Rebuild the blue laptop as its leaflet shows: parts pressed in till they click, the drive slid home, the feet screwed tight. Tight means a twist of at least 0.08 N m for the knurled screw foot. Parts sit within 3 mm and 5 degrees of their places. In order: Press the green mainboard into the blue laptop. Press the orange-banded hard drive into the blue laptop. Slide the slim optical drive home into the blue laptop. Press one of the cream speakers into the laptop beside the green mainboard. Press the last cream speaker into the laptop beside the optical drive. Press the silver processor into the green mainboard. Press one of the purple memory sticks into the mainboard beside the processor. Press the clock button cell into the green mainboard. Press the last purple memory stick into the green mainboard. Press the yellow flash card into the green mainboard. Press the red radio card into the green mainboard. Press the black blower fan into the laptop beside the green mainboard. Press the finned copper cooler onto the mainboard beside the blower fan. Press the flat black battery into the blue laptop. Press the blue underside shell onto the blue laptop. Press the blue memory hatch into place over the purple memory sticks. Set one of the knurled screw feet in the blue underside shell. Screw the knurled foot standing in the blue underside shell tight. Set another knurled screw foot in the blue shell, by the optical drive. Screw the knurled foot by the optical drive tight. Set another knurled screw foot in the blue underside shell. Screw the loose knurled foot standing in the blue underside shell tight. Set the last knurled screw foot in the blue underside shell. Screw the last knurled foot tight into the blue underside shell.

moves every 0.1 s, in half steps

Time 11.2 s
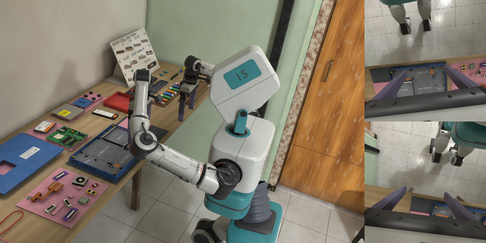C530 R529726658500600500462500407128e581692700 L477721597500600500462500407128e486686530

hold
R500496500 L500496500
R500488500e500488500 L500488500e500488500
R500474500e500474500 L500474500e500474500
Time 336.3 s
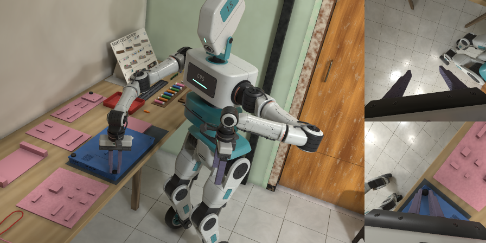C530 R455759578500600500401500488021e471685651 L559728549499600501499499600094e634671542

R500500500500510500500
R500500500500520500500
R500500500500498500500
hold
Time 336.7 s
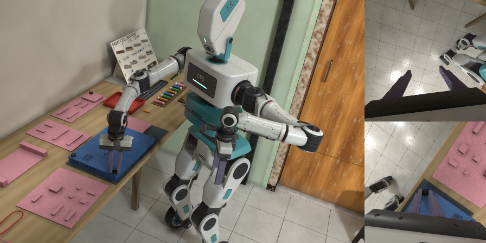C530 R455759578500600500400500493021e471685651 L559728549499600501499499600094e634671542

hold
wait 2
R500500500500498500514
R500500500500498500512
hold
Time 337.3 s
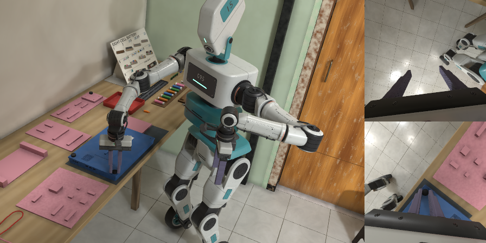C530 R455759578500600500400500490031e471685651 L559728549499600501499499600094e634671542

hold
hold
hold
hold
hold
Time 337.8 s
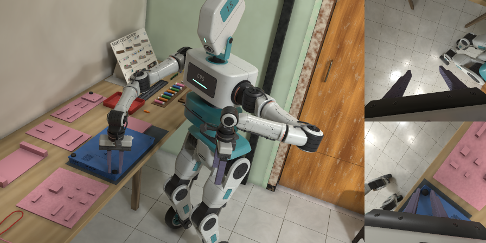C530 R455759578500600500400500490033e471685651 L559728549499600501499499600094e634671542

R500484500
R498466506
R487462532500496500503
R477468562500490500500
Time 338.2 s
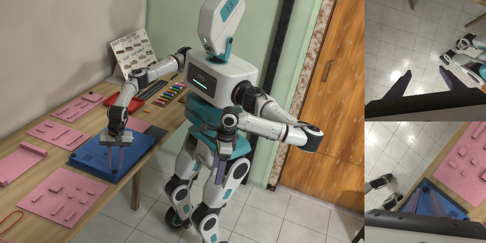C530 R454754581499600500401499489033e467683655 L559728549499600501499499600094e634671542

R466482592500484500500
R461494614501482498500
R460500624501480498496
R460502624501480498500
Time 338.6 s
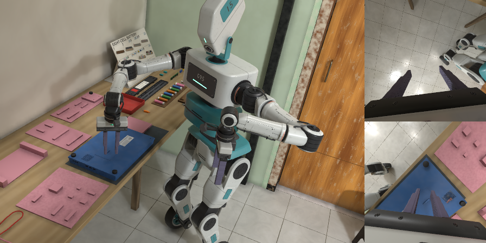C530 R446751604499600499403499476036e452683679 L559728549499600501499499600094e634671542

R458502623502480499500
R456500625503480497506
R457500625502480499500
R457502625502480499500
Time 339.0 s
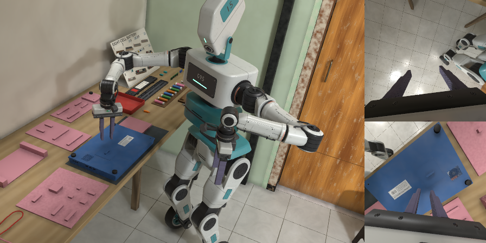C530 R437751631499600499408499461032e447683706 L559728549499600501499499600094e634671542

R457502625502480499500
R458502623501480498500
R459500621501480498500
R457500621502480501500
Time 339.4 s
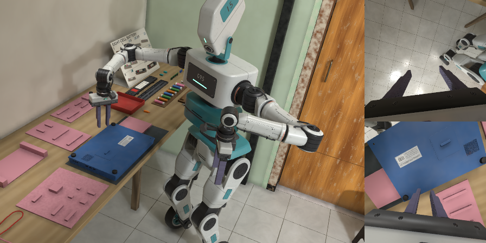C530 R428751658500600499415499448032e450681730 L559728549499600501499499600094e634671542

R456500623502480501500
R458500623502480499500
R458500623502480499500
R457502621500480500500
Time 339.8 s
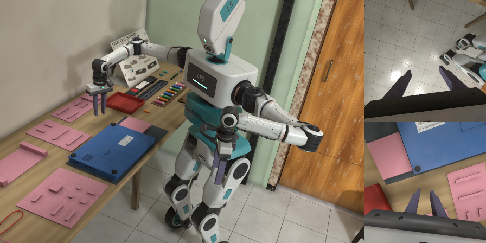C530 R419751685500600500424500435032e458678748 L559728549499600501499499600094e634671542

R457500621500480500500
R456500623502480501500
R458500623502480501500
R459500621502480501500
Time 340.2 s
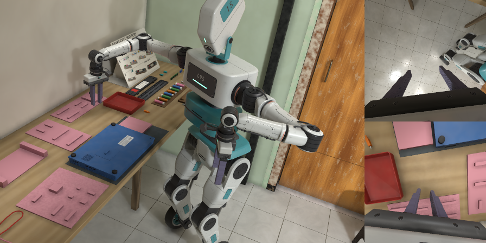C530 R409751712500600500435500424032e467675760 L559728549499600501499499600094e634671542

R457500621500478500500
R457500621500478500500
R457500619502480501500
R461500614502482501500
